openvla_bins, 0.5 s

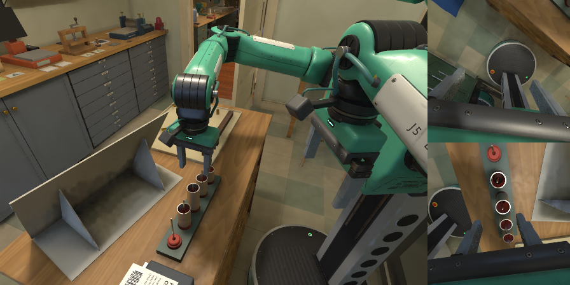R -50 62 601, -4 80 60, -93 -24 26, 57. L 195 56 409, -3 80 60, -7 -60 80, 110. Base. Camera 614, 3 -80 -60

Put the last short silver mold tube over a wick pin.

153 81 207 128 128 127 133 128 128 128 128 128 128 255 128 128 128
